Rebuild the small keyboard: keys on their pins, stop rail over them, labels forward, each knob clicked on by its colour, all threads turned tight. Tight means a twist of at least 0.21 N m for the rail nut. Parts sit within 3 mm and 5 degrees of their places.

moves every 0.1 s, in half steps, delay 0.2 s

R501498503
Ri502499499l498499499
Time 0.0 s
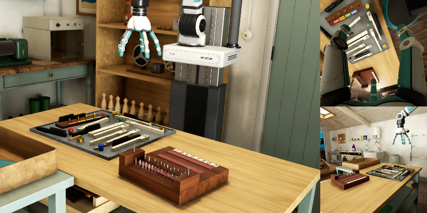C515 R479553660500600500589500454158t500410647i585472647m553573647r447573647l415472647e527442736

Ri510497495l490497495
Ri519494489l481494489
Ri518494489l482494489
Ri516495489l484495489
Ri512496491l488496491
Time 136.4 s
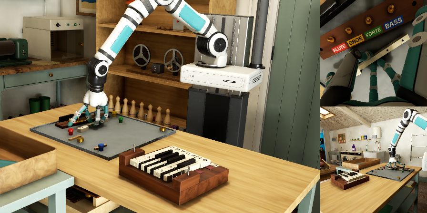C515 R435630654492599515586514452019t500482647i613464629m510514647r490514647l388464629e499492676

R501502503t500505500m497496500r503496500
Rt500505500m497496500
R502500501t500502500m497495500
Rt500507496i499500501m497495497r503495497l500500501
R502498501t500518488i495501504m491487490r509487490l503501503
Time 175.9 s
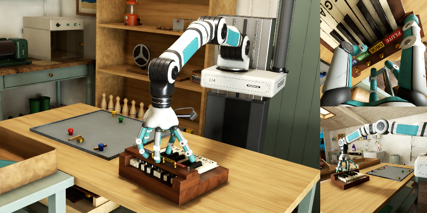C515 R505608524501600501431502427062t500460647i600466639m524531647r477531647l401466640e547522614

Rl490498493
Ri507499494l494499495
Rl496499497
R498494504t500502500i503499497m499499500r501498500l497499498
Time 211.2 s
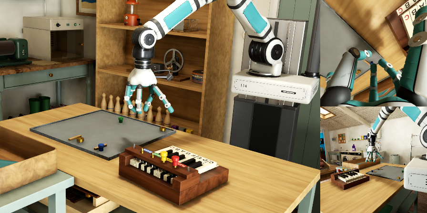C515 R485594598500600500431500428027t500478647i612464629m512517646r487517647l387463629e562480639

R469502603
R469504603
R472506602
R472506602
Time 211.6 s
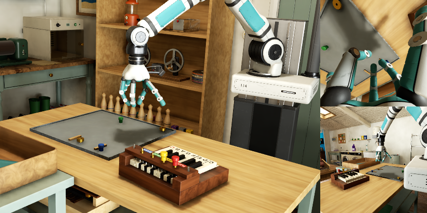C515 R478595620500600500431500428027t500478647i612464629m512517646r487517647l387463629e560479649

R470510601
R470516601
R470520601
R473524600
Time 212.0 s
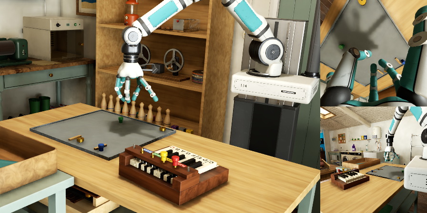C515 R472598640500600500431500427027t500478647i612464629m512517646r487517647l387463629e556480657

R475530597
R475542592
R476554584
R482570567
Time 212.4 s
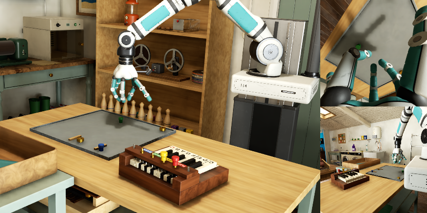C515 R465605661500600500431500428027t500478647i612464629m512517646r487517647l387463629e549485666

R487576549
R493566528
R500550509
R502526501
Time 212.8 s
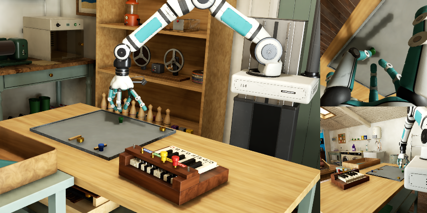C515 R462622673501600500431500427027t500478647i612464629m512517646r487517647l387463629e542495671

hold
hold
hold
hold
R503498499
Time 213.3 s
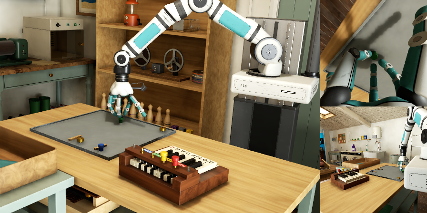C515 R462625673500600500431500428027t500478647i612464629m512517646r487517647l387463629e540497671

R504498497
hold
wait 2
R502508501
R502516501
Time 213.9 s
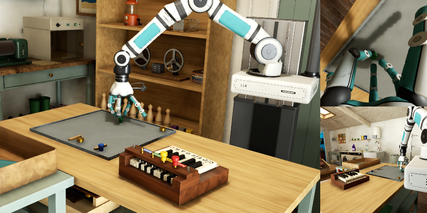C515 R462625672500600500431500428027t500478647i612464629m512517646r487517647l387463629e541497671

R502518501
R502514501
R502508501
R502502501
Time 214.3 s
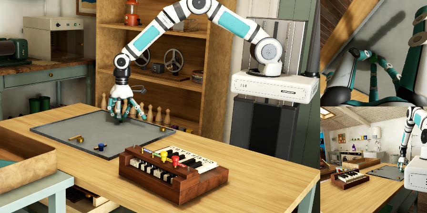C515 R462629672500600500431500428027t500478647i612464629m512517646r487517647l387463629e539499671

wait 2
R502500501t500504500m498498500r502497500
R502502501t500505500m497496500r503496500
Rt500505500
Rt500505500m497496500r503496500
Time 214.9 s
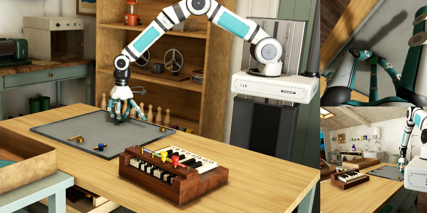C515 R462630672500600500431500428023t500481647i612464629m511516647r489516647l387463629e539500671

Rt500501500m500499500r501499500
Rt500505496i499500501m497496497r503496497l502501501
R503494499t500510494i495501504m495492495r505493495l505502505
R503486499t500514492i494502505m493490493r507490493l506502505
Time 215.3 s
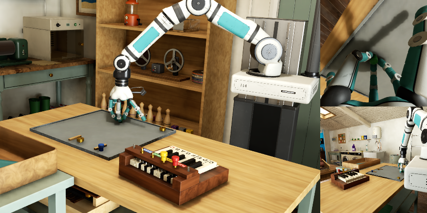C515 R462630672500600500431500428018t500483646i612464630m510514647r490514647l389464630e539500671

R502476501t500513493i494502505l506502505
R502466501i494502505l506502505
R503450499i494502505l506502505
R506434492i494502504l506502504
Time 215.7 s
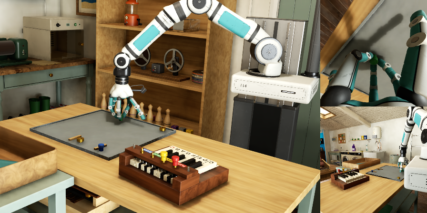C515 R462624672500600500431500428016t500484646i605466636m510514646r490513646l395466636e540497671

R509420473i494502504l506502504
R516416450i494502504l506502504
R522426428i493502504l507502504
R525440414i493502504
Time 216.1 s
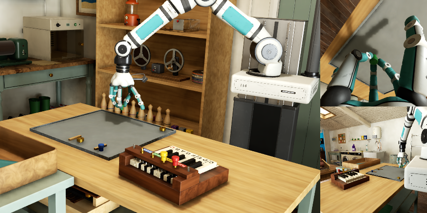C515 R463609666500600500431500428016t500484646i599468640m510514646r490513646l401468640e547488668

R526454406
R528464402i495502503l503501502
R529474401l503501502
R530478399
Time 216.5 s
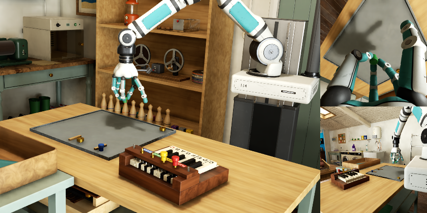C515 R469598643500600500431500428016t500484646i591470644m510514646r490513646l407470644e554481660

R531482397r507492494l501500500
R531486397
R529490396
R529492396l501501500
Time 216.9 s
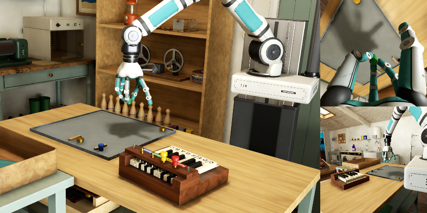C515 R475595623500600501431500428016t500484646i589471645m510514646r491513646l409470645e558480651

R530496399
R530496399
R529496396
R531498397
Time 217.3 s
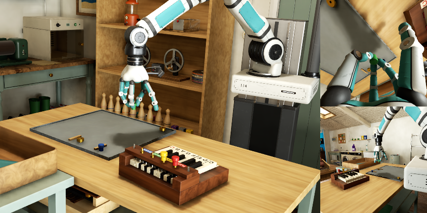C515 R482594597500600501431500428016t500484646i589471645m510514646r491513646l411471645e560482641

R530500399
R528500398
R528500398
R529500396
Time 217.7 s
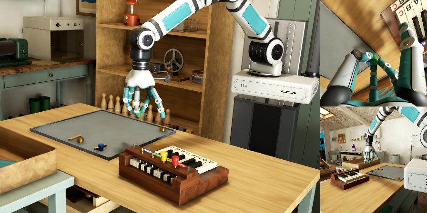C515 R487594577500600501431501428016t500484646i589471645m510514646r491513646l411471645e561486630

R531502397
R530504399
R528506398
R528508398
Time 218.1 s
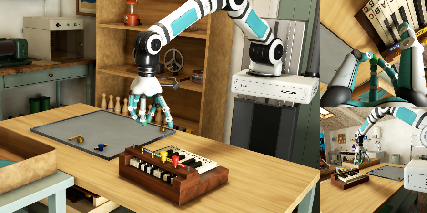C515 R494595551500600501431501428016t500484646i589471645m510514646r491513646l411471645e562495619

R528514402
R525520412
R517528439
R509532469
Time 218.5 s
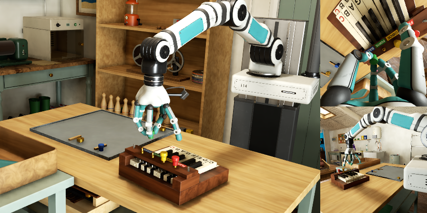C515 R499599532500600501431501428016t500484646i589471645m510514646r491513646l411471645e563510607

R504520491
hold
hold
hold
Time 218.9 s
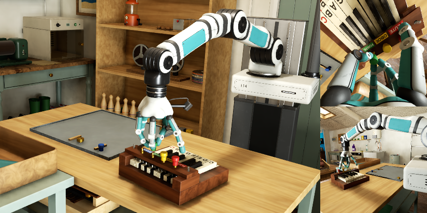C515 R501603528500600500431500428016t500484646i589471645m510514646r491513646l411471645e563515605

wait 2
R498498504
hold
R500498504
hold
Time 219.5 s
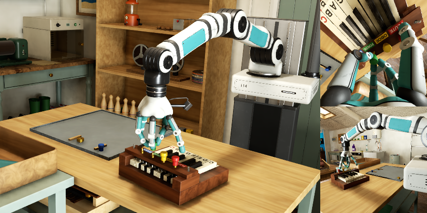C515 R500603528500600500431500428016t500484646i589471645m510514646r491513646l411471645e563515605

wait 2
R501500503
R500504504
R500506504
R501506503
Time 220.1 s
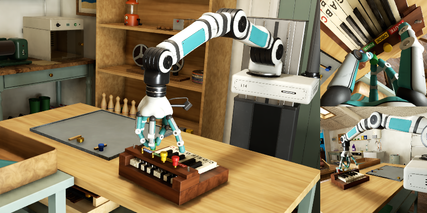C515 R500604528500600500431500428016t500484646i589471645m510514646r491513646l411471645e563515605

R501506503
R501506503
R501506503
R502508501
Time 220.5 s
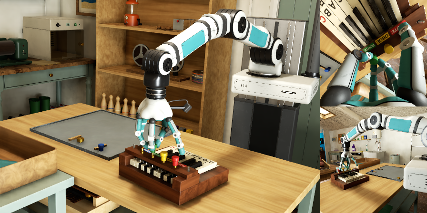C515 R500606528500600500431500428016t500484646i589471645m510514646r491513646l411471645e562516605

R501506503
R501502503
hold
hold
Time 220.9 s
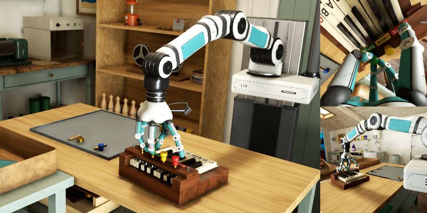C515 R500607528500600500431500428016t500484646i589471645m510514646r491513646l411471645e562516604

Rt500515491i501500499m492488492r508489493l499499500
R501502503t500523484i502499499m487482486r513483487l498499499
R501506503t500527481i501499499m485479483r515480484l499499500
R501508503l501500500
R501510503i499500500m485479483r515480484
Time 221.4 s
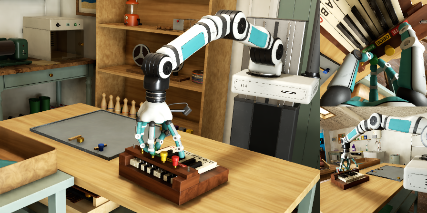C515 R500608528500600500431500428015t500485645i591471645m509513646r491513646l409470644e562517604

R501514503
R501518503
R501522503
R501526503
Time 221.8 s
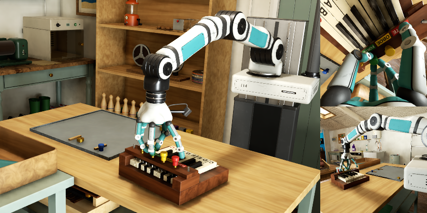C515 R500608528500600500431499428015t500485645i589471645m509513645r491513646l411471645e562517604

R501530503
R499500502500500500500
R501498503
hold
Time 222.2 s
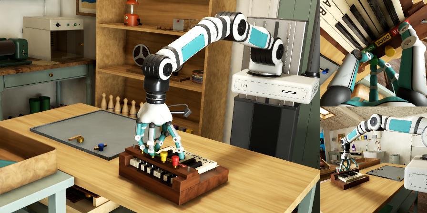C515 R500608528499600500431499428015t500485645i589471645m509513645r491513646l411471645e562518604

hold
R501502503
hold
hold
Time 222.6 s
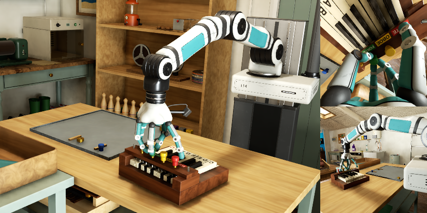C515 R500608528499600500431499428015t500485645i589471645m509513645r491513646l411471645e562517604

R503500504
R503496504
R503494504t500526481r515479483
R501492503
R501492503
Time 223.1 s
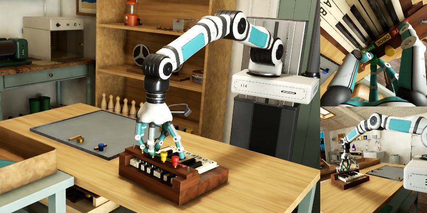C515 R500608528500600500431500428015t500485645i589471645m509513645r491513646l411471645e562516604

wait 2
R501496503
Rt500523484m487482486r513482486
R501498503t500510494m494492495r506492495
R501500503t500499500m500500501r500500501
Rm500501500r500501500
